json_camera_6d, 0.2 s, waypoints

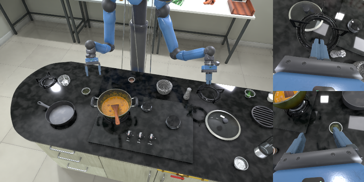R -332 -132 1367, 10 99 9, -99 11 -11, 85. L 524 -61 1277, 1 100 10, -100 1 -3, 4. Base. Camera 1959, 1 -64 -77
{"right": {"position": [-0.332, -0.132, 1.367], "rotation": [0.122, 0.081, -0.989, -0.987, 0.112, -0.113], "gripper": 0.085}, "left": {"position": [0.524, -0.061, 1.277], "rotation": [0.027, 0.098, -0.995, -1.000, 0.013, -0.026], "gripper": 0.004}, "base": [0.000, 0.000, 0.000]}

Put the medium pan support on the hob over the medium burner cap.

{"right": {"position": [-0.332, -0.132, 1.368], "rotation": [0.117, 0.089, -0.989, -0.988, 0.107, -0.107], "gripper": 0.085}, "left": {"position": [0.440, -0.023, 1.238], "rotation": [-0.006, 0.091, -0.996, -1.000, -0.030, 0.003], "gripper": 0.000}, "base": [0.000, 0.000, 0.000]}
